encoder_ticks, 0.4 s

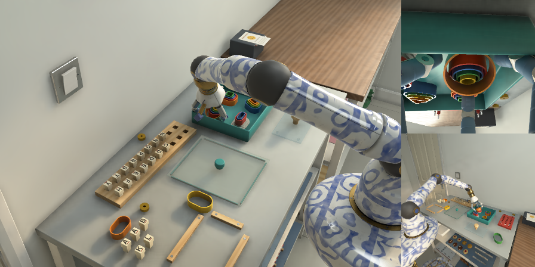R joints -21 63 -53 79 27 45 2, 626 -196 42, 7 -45 -89, 89 -38 26, 66, tips 0 -41 147, 36 21 146, -35 20 147. Torso joints 560. Base. Camera 131 811 864, 37 -68 -64, -87 -49 2
1806,2770,1450,2947,2354,2564,2074,66,0,-41,147,36,21,146,-35,20,147,560,0,0,2048

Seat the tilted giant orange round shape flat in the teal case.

1809,2773,1452,2944,2355,2562,2073,64,0,-39,147,34,20,146,-33,19,147,560,0,0,2048
